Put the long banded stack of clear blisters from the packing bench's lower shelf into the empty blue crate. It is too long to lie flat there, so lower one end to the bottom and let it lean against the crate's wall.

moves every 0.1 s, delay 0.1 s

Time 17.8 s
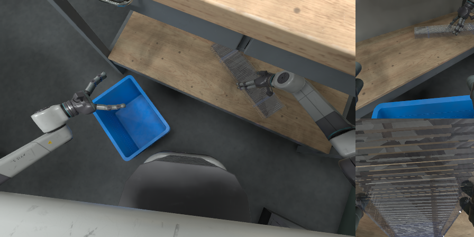C581 R584704332471587539417497445116t500432647i512565647m488565647e615604229 L424655300575538555554513417126t500575645i512426647m488426647e357572198

R491466497
R485469494500499501500
R479476491500497501500
R478485490
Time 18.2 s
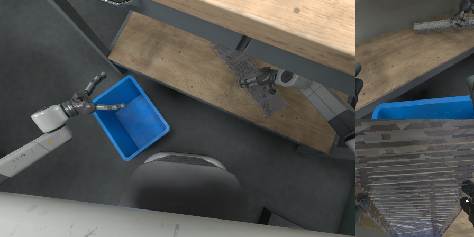C581 R580694330470587539417496444116t500432647i512566647m488565647e621599227 L424654300575538555554513417126t500575645i512426647m488426647e357572197

R482490492501498500500
R489495495
hold
hold
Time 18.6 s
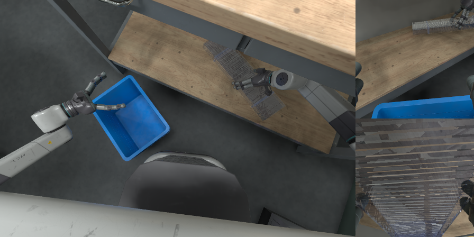C581 R573691328469587539418497442116t500432647i512566647m488565647e622598226 L424655300575538555554513417126t500575645i512426647m488426647e357572198

hold
R488497495500499501500t500523505m500473503 L505502500500504502500
R475496489500498501500 L511505500499508505500
R463497484500497500500 L513507501499512506500
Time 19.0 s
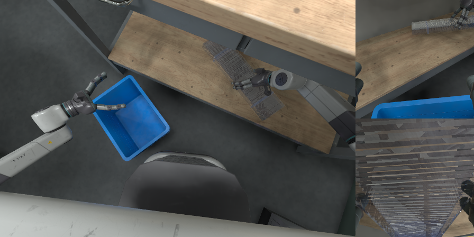C581 R568691326468587538419496441117t500431647i512565647m488565647e622599226 L426656300576541550549514414126t500575645i512426647m488426647e356571202

R458497481501497500500 L513507500498514507500
R452497479501496500500 L512507501498515508500
R452497479500495501500 L513505501499516509500
R451496480500495501500 L512505501499516509500
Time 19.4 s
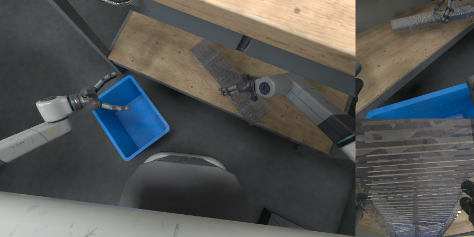C581 R552691318467587537422497437117t500431647i512565647m488565647e619602225 L431659300580549535531516406126t500575645i512426647m488426647e353568217

R450496479500494501500 L511505500498516509500
R451496479500494500500 L510505500498516509500
R450497478500494500500e482513505 L511504501498516509500
R451497479501494501500e481513505 L512505501498516509500
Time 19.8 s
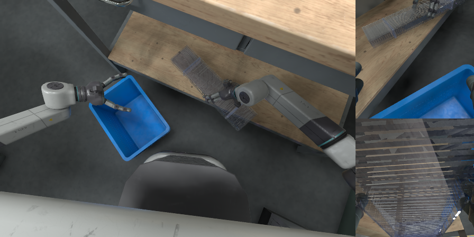C581 R531690310464587534427496431117t500431647i512565647m488565647e612607225 L436663300579559515507517402126t500575645i512426647m488426647e354569227

R451496480501494501500e479513505 L512505501498516509500
R450496479500494501500t500522505i500477504e476514504 L512505501498517509500
R450496479500494501500e474514504 L512505501498517509500
R450496479501495501500e473514504 L513505501498517509500
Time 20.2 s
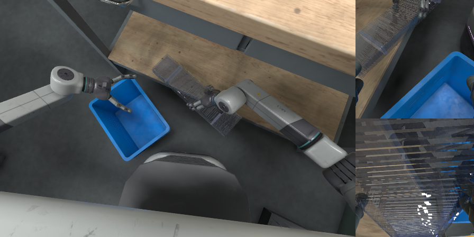C581 R511690301460586531434496425117t500431647i512565647m488565647e603613226 L440666300572569496482513402126t500575645i512426647m488426647e358575236

R451496479501495500500 L514505501499516509500
R452497479500495500500 L514505501499515509500
R452497479500495501500 L515505501498515508500
R458497481500496501500 L514505501498514507500
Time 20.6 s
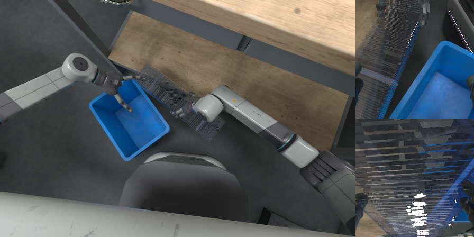C581 R490690293458586528439496421117t500431647i512565647m488565647e592618227 L446669301560577479459507409126t500575645i512426647m488426647e364581245

R462496483500497501500 L514506500499513507500
R472497488501498500500e480505504 L512505500499510506500
R478497491 L511504500499507504500
R488497495 L507501500500504502500
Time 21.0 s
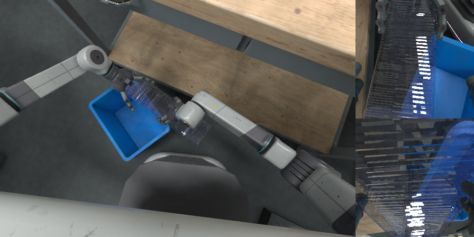C581 R476689286457586527442497418117t500431647i512565647m488565647e583621227 L451672301549581468444501417126t500575645i512426647m488426647e370586252

L502500499
hold
hold
hold
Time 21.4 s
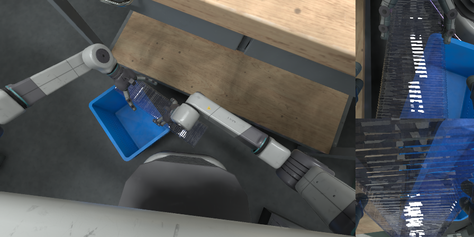C581 R474689286457586527442497418117t500431647i512565647m488565647e582621227 L452673301547582467442500418126t500575645i512426647m488426647e371586253

hold
Rt500521505m500472503 L501497499
R501498499 L501496499
hold
hold
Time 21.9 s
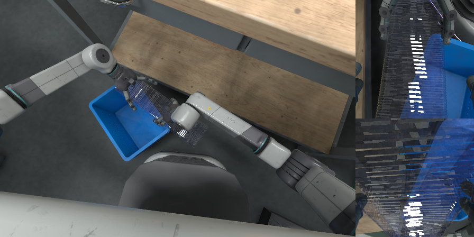C581 R474689286457586527442497418117t500430647i512565647m488564647e582621227 L452672301547582467442500418126t500575645i512426647m488426647e370586253

hold
L505507495
L510517492500500501500
L514524489
L515525489
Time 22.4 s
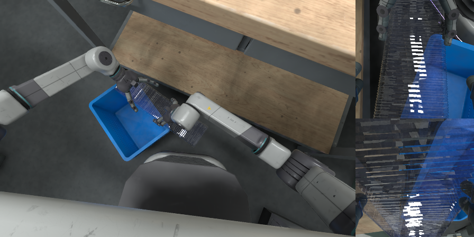C581 R474689286457586527442497418117t500430647i512564647m488564647e582621227 L455678299547582467442500418126t500575645i512426647m488426647e373589253

L514524488
L512520490
L509514494
L507509495500500500500t500497500i500503500m500503500
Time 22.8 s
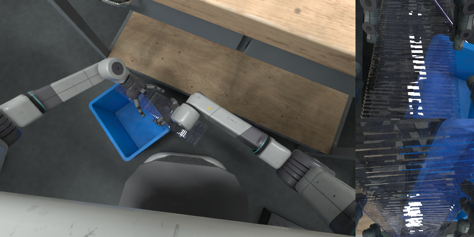C581 R474689285457586527442497418117t500430647i512564647m488564647e582621227 L460688295547582467442500418126t500575645i512426647m488426647e377594253

L503505497t500495500i500505500m500505500
Lt500495500i500505500m500500501
Lt500496500i500504500m500498500
Lt500496500i500504500m500499500
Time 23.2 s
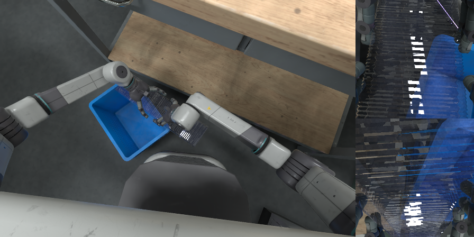C581 R474689285457586527443496418117t500430647i512565647m488564647e582621227 L461689294547582467442500418121t500568646i512433647m488426646e378595253

Li500504500
Lt500497500i500499500
Lt500497501i500504501m500505502
Lt500486503i500514503m500514504
R500498500t500516504i500483503m500479503 Lt500475504i500523504m500523506
Rt500505502i500494502m500493502 Lt500472503i500524503m500522505
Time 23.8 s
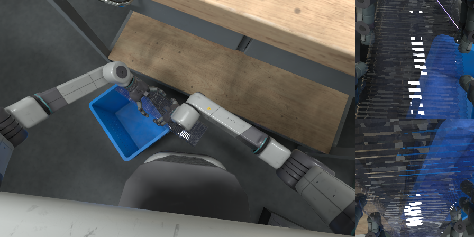C581 R474689285457586527443496418117t500430647i512565647m488564648e582621227 L461689294547582467442500418115t500565646i512435647m488431647e378595253

R501497500t500499500i500501500m500501500 L501499499t500471502i500525502
R501496500500500500500i500501500m500501500 Li500525503m500518504
R502495499t500499500i500501500m500501500 Lt500472502
R507487495t500500501i500501501m500501501
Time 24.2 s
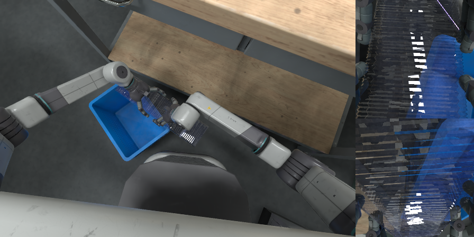C581 R474688286457586527443496418123t500427646i512568647m488567647e582621227 L461690294547582467443499418114t500565646i512435647m488432648e378595253

R515479489i500502501m500503501
R525474485
R532472483i500503500m500504500 L498496501
R536477485t500499499i500503499m500503499e538487490 L487494504500502500500
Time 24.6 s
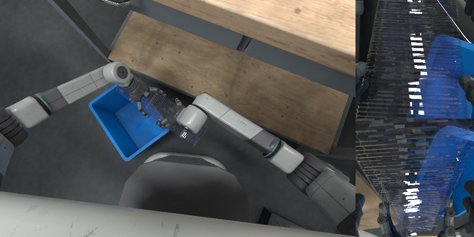C581 R485677280457586527443496418126t500427647i512571647m488572648e593619223 L460689294546582467442499418114t500565646i512435647m488432647e378595253

R536485488i500503499m500503499e536485492 L474492508500503500500
R531493491 L461489511500505500500
R524496493t500499499 L454487513500506500500
R513498496i500501500 L451485514502508502500
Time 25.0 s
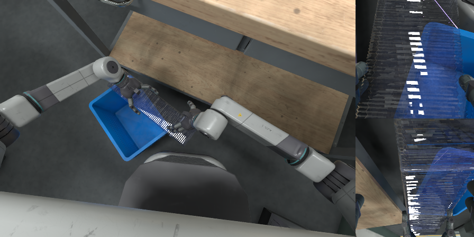C581 R497675277457586526443496418126t500426646i512573647m488573647e605614219 L444686299543582464436500423114t500565646i512435647m488432647e374590253

L448484515504509504500
L449482514506509507500
L449482513508509509500
L449484512510509509500
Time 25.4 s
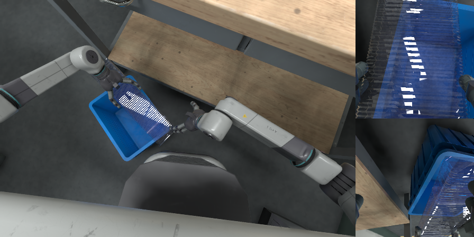C581 R497675277457586526443496418126t500425645i512574647m488573647e606613219 L424681304532589466427500431114t500565646i512435647m488432647e367581252

L450491510511509509500
L456508504512507510500
L467526497513505511500
L486541488513503511500
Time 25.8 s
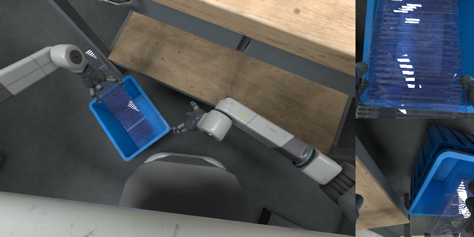C581 R497675277457586526443496418126t500425645i512574647m488573647e606613219 L406685307515597480421500439114t500565646i512435647m488432647e362576248

L502547483514501511500
L513549480514500510500
L515548480513500509500i500526503m500516504
L514544482510500507500
